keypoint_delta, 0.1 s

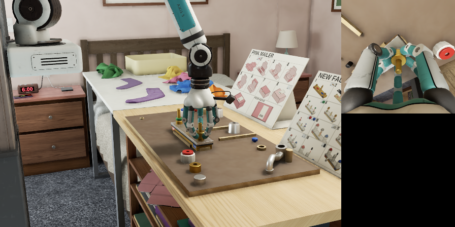R 87 388 1202, 0 100 0, -97 0 -24, 27, tips 0 -20 146, 20 -8 147, 13 18 147, -13 17 147, -19 -7 146. Base. Camera 457, -1 26 97, 100 2 0

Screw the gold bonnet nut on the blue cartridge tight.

R500500499492499506505499495t500499500i501500501m500500501r500501501l499501500 B500500500
